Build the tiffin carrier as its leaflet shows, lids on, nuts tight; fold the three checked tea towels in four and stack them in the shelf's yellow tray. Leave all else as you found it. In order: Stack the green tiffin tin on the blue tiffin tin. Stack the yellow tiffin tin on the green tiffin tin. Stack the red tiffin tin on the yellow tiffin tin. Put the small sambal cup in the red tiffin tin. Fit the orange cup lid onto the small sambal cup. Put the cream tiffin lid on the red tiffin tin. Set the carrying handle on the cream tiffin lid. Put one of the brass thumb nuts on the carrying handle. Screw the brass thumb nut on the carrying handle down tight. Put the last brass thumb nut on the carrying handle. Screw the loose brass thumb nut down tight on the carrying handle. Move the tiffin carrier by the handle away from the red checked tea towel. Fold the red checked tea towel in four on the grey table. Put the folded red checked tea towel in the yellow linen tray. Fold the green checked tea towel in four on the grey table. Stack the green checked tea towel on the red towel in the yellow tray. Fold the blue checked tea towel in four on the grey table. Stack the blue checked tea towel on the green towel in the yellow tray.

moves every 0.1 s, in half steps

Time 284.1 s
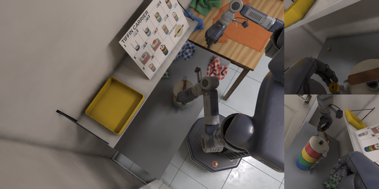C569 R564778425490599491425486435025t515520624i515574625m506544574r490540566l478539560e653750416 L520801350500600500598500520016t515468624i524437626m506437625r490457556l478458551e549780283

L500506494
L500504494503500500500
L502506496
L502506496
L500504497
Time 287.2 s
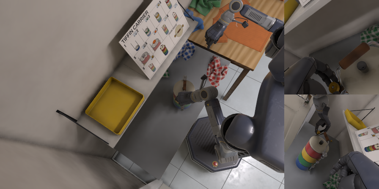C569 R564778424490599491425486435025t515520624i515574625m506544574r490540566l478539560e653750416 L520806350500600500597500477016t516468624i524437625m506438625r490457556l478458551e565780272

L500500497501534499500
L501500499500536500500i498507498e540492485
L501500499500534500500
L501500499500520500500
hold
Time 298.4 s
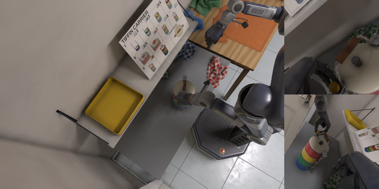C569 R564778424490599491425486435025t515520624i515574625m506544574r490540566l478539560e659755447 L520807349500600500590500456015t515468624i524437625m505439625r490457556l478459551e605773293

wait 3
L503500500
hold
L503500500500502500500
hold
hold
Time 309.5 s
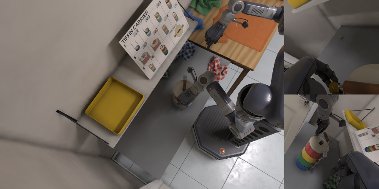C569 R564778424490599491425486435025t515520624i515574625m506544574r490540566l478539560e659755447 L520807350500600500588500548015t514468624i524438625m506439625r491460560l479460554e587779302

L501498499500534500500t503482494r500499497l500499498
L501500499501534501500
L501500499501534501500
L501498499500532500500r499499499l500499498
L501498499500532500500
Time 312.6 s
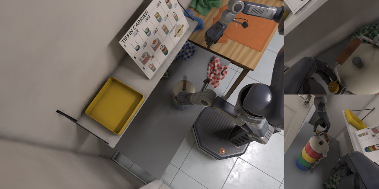C569 R564778424490599491425486435025t515520624i515574625m506544574r490540566l478539560e659755447 L520807349500600500593500463027t515474624i524432626m506432625r490459562l478460555e606773294

L501500499500466500500
L500500497500468500500r500500501l501500502
L499498499500468500500
L500498497500466500500
L500500497500466500500l500500502
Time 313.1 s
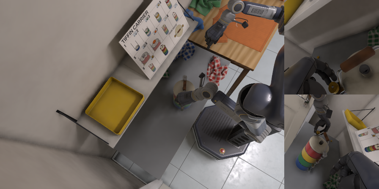C569 R564778424490599491425486435025t515520624i515574625m506544574r490540566l478539560e659755447 L520807350500600500600500497027t515474624i524432626m506432625r490460566l479461558e603774296

L501500499500466500500
L501498499500466500500
L500498497500468500500
L500500497500468500500
L501500499500466500500
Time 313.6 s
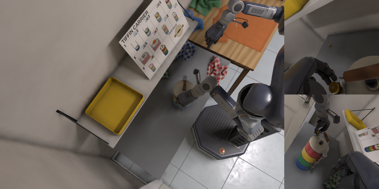C569 R564778424490599491425486435025t515520624i515574625m506544574r490540566l478539560e659755447 L520807350500600500596500529027t515474624i524432626m506432625r490460566l479461560e595777299

L501500499500466500500
L500500497500468500500
L500500497500468500500
L501500499501466499500
L501500499501468499500
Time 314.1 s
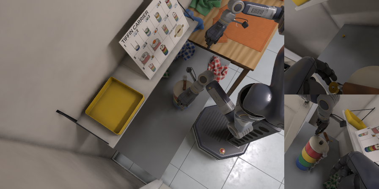C569 R564778424490599491425486435025t515520624i515574625m506544574r490540566l478539560e659755447 L520807350500600500582500558027t515474624i524432626m506432625r490460566l479461560e584780303

L500498497500482500500
hold
hold
Lt500496500i500505500m500504500
Lt500495500i500506500m500505500
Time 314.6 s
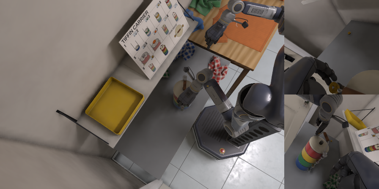C569 R564778424490599491425486435025t515520624i515574625m506544574r490540566l478539560e660755447 L520807350500600500577500564026t515473624i524433626m506433625r490460566l479461560e581780304

Lt500495500i500506500m500505500
Lt500496500i500506500m500505500
Lt500498499i499502499m500501499
Lt501492497i499504498m500503498r500500499l500500498
Lt502486495i499506497m500505497r500500497
Lt502485496i499507498m500506498l501500497
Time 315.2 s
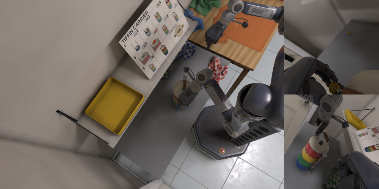C569 R564778424490599491425486435025t515520624i515574625m506544574r490540566l478539560e659755447 L520807350500600500577500564017t515469624i524438625m506438625r490460565l479461558e581780304

L501500499500502500500i499507498m500506498r500500497
L501498499500514500500t501486496i498508498r500500497l501499497
L500498497500526500500
L500500497500532500500t501490497i499506498m500505498r500500497l500500498
L502500496500534500500r500500497l500500498
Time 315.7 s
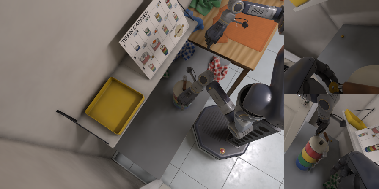C569 R564778424490599491425486435025t515520624i515574625m506544574r490540566l478539560e659755447 L520807350500600500586500551016t515469624i524438625m506438625r491460560l479460555e587779302

L503500497500534500500l500500498e550490493
L501500499500534500500t500490497r500499498l500499498
L501500499501534501500t500489497i499507498l500499498
L501500499501534501500t500488497r499499498
L501500499500532500500t500490497i499506498r499499499
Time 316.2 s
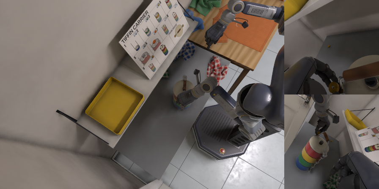C569 R564778424490599491425486435025t515520624i515574625m506544574r490540566l478539560e659755447 L520807350500600500598500520016t515469624i524438625m506438625r490459557l479459552e599776299

L501500499500532500500l500499499
L501500499500534500500
L503500497501534499500r500498499
L503500497501534499500
L501500499501534501500t501489497
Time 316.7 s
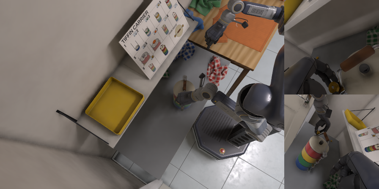C569 R564778424490599491425486435025t515520624i515574625m506544574r490540566l478539560e659755447 L520807350501600500599499488016t515469624i524438625m506438625r490457556l478458551e605774297

L501500499501532501500t501490497
L503500497500532500500
L503500497500534500500
L501500499500532500500
L501500499500520500500
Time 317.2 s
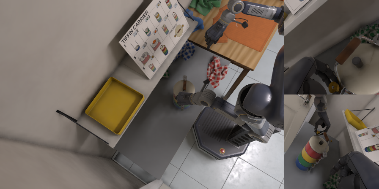C569 R564778424490599491425486435025t515520624i515574625m506544574r490540566l478539560e659755447 L520807349500600500591500459016t515469624i524438625m506438625r490457556l478458551e607773295

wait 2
Lt501492498i499504499m500504499
Lt500497500i500501500m500501500
Lt500501500i500499500m500499500
Lt500502500i500498500m500498500
Lt500503500i500497500m500497500
Lt500503500i500497500
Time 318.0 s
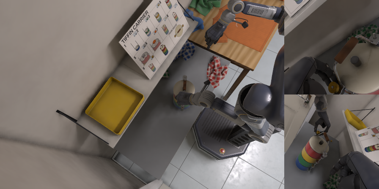C569 R564778424490599491425486435025t515520624i515574625m506544574r490540566l478539560e659755447 L520807350500600500590500456022t514471624i524435625m506435625r490457556l478458551e607773295

Lt500502500m500498500
Lm500498500r500501501l500500501
L500498497500498500500r500502504l500502504
L500498497500486500500t501501500i499499500r500501503l500501503
L501498499500472500500r500501506l501502505
L501500499500466500500r500501505l500500503
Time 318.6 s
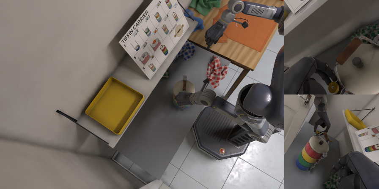C569 R564778424490599491425486435025t515520624i515574625m506544574r490540566l478539560e659755447 L520807350500600500593500463026t515473624i524433625m506433625r490459559l478459554e607773296

L501500499500466500500t500501500r500500504l500500503
L501500499500468500500r500500502l500500502
L500500497500468500500r500500502
L500498497500466500500
L500498497500466500500l501500501
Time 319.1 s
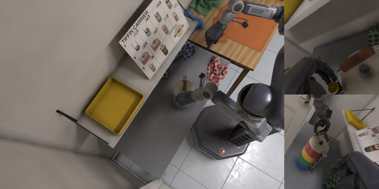C569 R564778424490599491425486435025t515520624i515574625m506544574r490540566l478539560e659755447 L520807350500600500600500497027t515474624i524432625m506433625r490459565l478460558e604774297

L500500497501466501500r500500501
L501500499500466500500
L501500499500468500500l500501501
L500500497500468500500
L500500497500466500500
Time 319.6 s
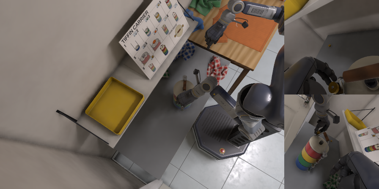C569 R564778424490599491425486435025t515520624i515574625m506544574r490540566l478539560e659755447 L520807350500600500596500529027t515474624i524432625m506433625r490459566l479461560e597777300

L500498497500466500500
L501498499500468500500
L501500499499468499500
L500500497500466497500
L500500497501468499500
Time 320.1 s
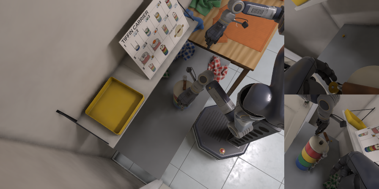C569 R564778424490599491425486435025t515520624i515574625m506544574r490540566l478539560e659755447 L520807350500600500582500558027t515474624i524432625m506433625r490459566l478461560e584780303

L500500497500482500500
hold
L503498497500500500500
Lt500497500i500503500m501504500
Lt500491500i500504500m501505500
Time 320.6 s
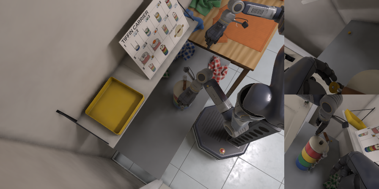C569 R564778424490599491425486435025t515520624i515574625m506544574r490540566l478539560e660755447 L520807350500600500577500564026t515474624i524433625m506433625r490459566l478461560e581780304

Li500504500m500505500
L499500499t500497500i500504500m500505500
Li500501499m500502499
Lt501492497i499504499m500504498r500500498l500500498
Lt502485495i499506498m499506497r500500497l501500497
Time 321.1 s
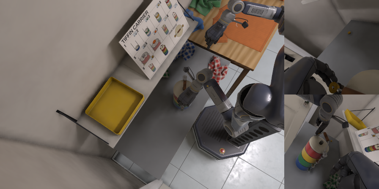C569 R564778424490599491425486435025t515520624i515574625m506544574r490540566l478539560e659755447 L520807350500600500577500564017t515469624i523437625m506438625r490459565l478461559e581780304

Lt502483494i499507498m499507497
L500500497500502500500i499507498r500500497l501499497
L500500497500514500500i499508498m500507497r500500497
L500498497500526500500t503485495l501499498
L501500499500532500500r500500497l500500498
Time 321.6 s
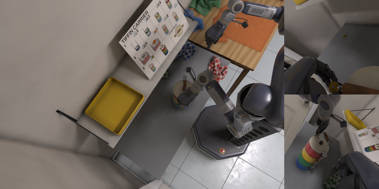C569 R564778424490599491425486435025t515520624i515574625m506544574r490540566l478539560e659755447 L520807350500600499584500553015t515468623i524436625m506439625r490459561l479460555e585780303

L501500499501534501500
L501498499501534501500r500499497l500500498
L501500499500534500500
L501500499500534500500
L501500499501534499500t501485495r499499498l500499499
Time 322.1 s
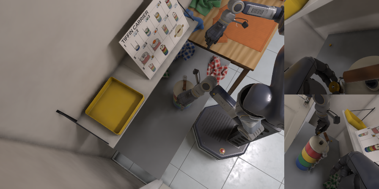C569 R564778424490599491425486435025t515520624i515574625m506544574r490540566l478539560e659755447 L520807349500600500597500524015t516468623i524436625m506439625r490459558l479460552e597777300

L501500499500534500500
L501500499501532501500
L503500500501532501500r500499499l500499499
L503500500500534500500e526488499
L503500500501534499500
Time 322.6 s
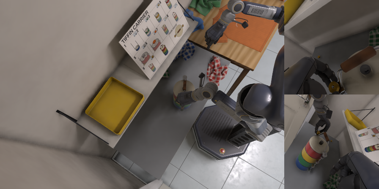C569 R564778424490599491425486435025t515520624i515574625m506544574r490540566l478539560e659755447 L520807349500600500600500492015t515468623i524436625m506439625r490457556l478458551e605774298

L503500500501534499500
L503500500500534500500
L503500500500534500500
L503500497500532500500
L503500497500530500500
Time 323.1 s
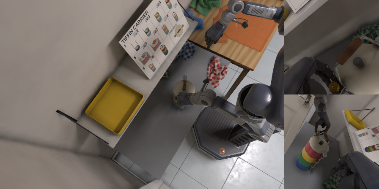C569 R564778424490599491425486435025t515520624i515574625m506544574r490540566l478539560e659755447 L520807349500600500592500462015t515468623i524436625m506439625r490457556l478458551e607772296

L503500500500520500500
hold
hold
Lt500489497i499507498m500505498
Lt500496499i500502499m500502499
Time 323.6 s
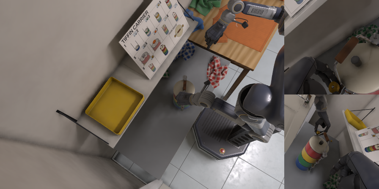C569 R564778424490599491425486435025t515520624i515574625m506544574r490540566l478539560e659755447 L520807349500600500590500456016t515468624i524437625m506439625r490457556l478458551e607772296

Lt500501500i500499500m500499500
Lt501502500i500497500m500498500
Lt501503500i500496500m500497500
Lm500497500
hold
hold
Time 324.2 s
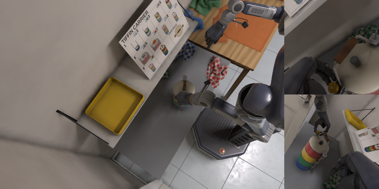C569 R564778424490599491425486435025t515520624i515574625m506544574r490540566l478539560e659755447 L520807350500600500590500456024t515472624i524432625m506435625r490457556l478458551e607772296

L500500497500498500500m500498500r500501502l500501501
L500498497500486500500t500501500r500501504l500502504
L500498497500472500500t500502500l501503504
L500498497500466500500m500499500r500501506l501501505
L501498499500466500500
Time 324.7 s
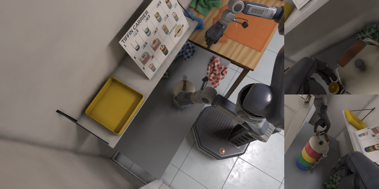C569 R564778424490599491425486435025t515520624i515574625m506544574r490540566l478539560e659755447 L520807350500600500597500475026t515473624i524432625m506433625r490459562l479461556e607773297

L501500499500468500500r500501505l500500503
L500500497500468500500
L500498497500466500500l500500502
L500498497500466500500r500500501
L500500497500466500500
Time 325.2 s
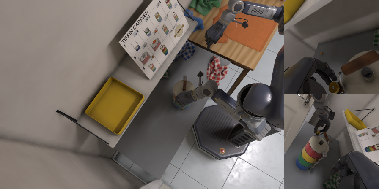C569 R564778424490599491425486435025t515520624i515574625m506544574r490540566l478539560e659755447 L520807350500600500600500507027t515474624i524432625m506432625r490460566l478461559e603775298

L501500499500466500500
L501500499500468500500
L500500497500468500500
L500500497500466500500
L501498499500466500500
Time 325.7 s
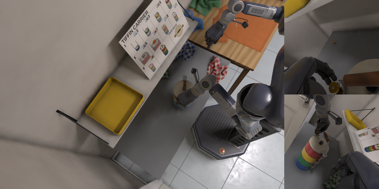C569 R564778424490599491425486435025t515520624i515574625m506544574r490540566l478539560e659755447 L520807350500600500592500538027t515474624i524432625m506432625r490460566l478461559e595778301

L501500499501468499500
L500500497501468499500
L500500497500466500500
L501500499500470500500
L501500499500482500500
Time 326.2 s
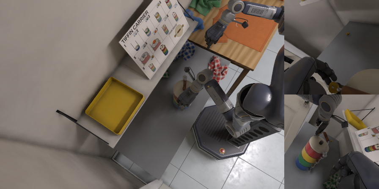C569 R564778424490599491425486435025t515520624i515574625m506544574r490540566l478539560e659755447 L520807350499600500577500563027t515474624i524432625m506432625r490460566l478461559e583780304

hold
hold
Lt500498500i500504500m500504500
L500498497t500491500i500510500
Li500505500m500504500
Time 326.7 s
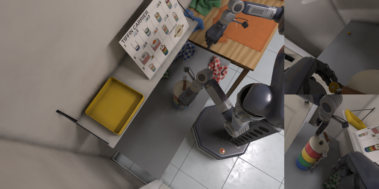C569 R564778424490599491425486435025t515520624i515574625m506544574r490540566l478539560e660755447 L520807350500600500577500564019t515470624i524437626m506436625r490460566l478461559e581780304

Lt500497500m500505500
Lt500503500i500499500
Lt500496499i499504499m500501499
Lt501489497i499507498m500503498r500500498l501500498
Lm500502498r500500497
L501500499500502500500t501488497m500504499l501499497
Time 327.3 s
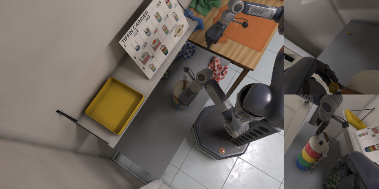C569 R564778424490599491425486435025t515520624i515574625m506544574r490540566l478539560e659755447 L520807350500600500577500564017t515469624i524438625m506437625r490460564l479461557e581780304

L503500497500512500500i499506498m500504498r500500497
L502498496500522500500t501488496i499507498m500505498r500500497l501500498
L502500496500526500500l500500498
L500500497500524500500t500488496r500500497l500500498
L500498497500516500500t500487496l500500498
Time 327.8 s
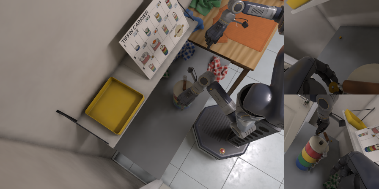C569 R564778424490599491425486435025t515520624i515574625m506544574r490540566l478539560e659755447 L520807350500600500588500548016t516468624i524438625m506437625r490460560l479460554e589779302

Li498508498m500505498r500499497l500499498
Ll500499498
Lt500486496r500499498l500499498
L503500497500502500500m500506498
L503500497500512500500r499499499l500499499
L502498496500524500500t501485496
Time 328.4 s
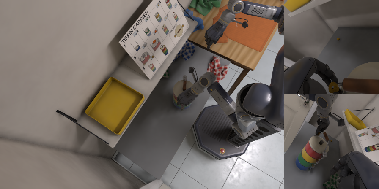C569 R564778424490599491425486435025t515520624i515574625m506544574r490540566l478539560e659755447 L520807350500600500590500543016t515468624i524438626m506437625r490459557l478459551e591779302

L502498496500530500500t501484495i499509497m499507497r499499499
L502500496500530500500r500499499
L500500497501530501500
L500498497501530501500
L502498496500518500500
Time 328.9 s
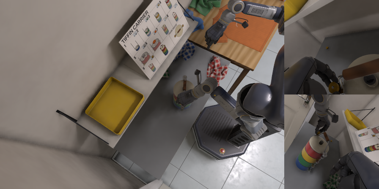C569 R564778424490599491425486435025t515520624i515574625m506544574r490540566l478539560e659755447 L520807350500600500599500516016t516468624i524438625m505437625r490458556l478458551e601776299

hold
hold
hold
hold
hold
L501500499500514500500
